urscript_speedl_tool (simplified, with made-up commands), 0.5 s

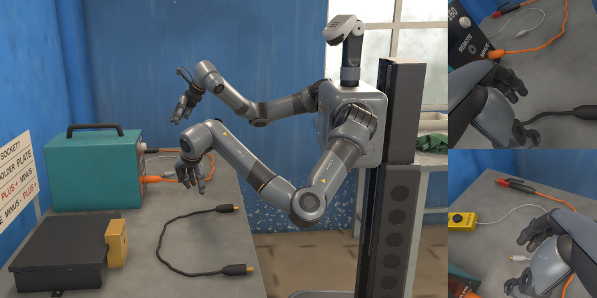R -193 376 1525, -46 81 -36, -19 31 93, 54, tips 17 11 124, 27 82 125, 6 82 125, -13 40 66. L -100 514 1194, 16 98 9, 55 -2 -84, 53, tips 17 -12 123, 27 -82 124, 6 -82 125, -13 -40 67. Base. Camera 631, -1 31 95, 100 2 0

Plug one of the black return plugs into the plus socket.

right: speedl(in_tool([0.000, 0.000, 0.000, 0.00, 0.00, 0.00]), a=5)
right: rq_move(111)
right: set_thumb([0.000, 0.000, 0.000])
right: set_index([0.000, 0.000, 0.000])
right: set_middle([0.000, 0.000, 0.000])
right: set_ring([0.000, 0.000, 0.000])
left: speedl(in_tool([0.062, -0.003, 0.052, -0.42, 0.34, 0.43]), a=5)
left: rq_move(114)
left: set_thumb([0.000, 0.000, 0.000])
left: set_index([0.000, 0.000, 0.000])
left: set_middle([0.000, 0.000, 0.000])
left: set_ring([0.000, 0.000, 0.000])
set_base([0.000, 0.000, 0.000])
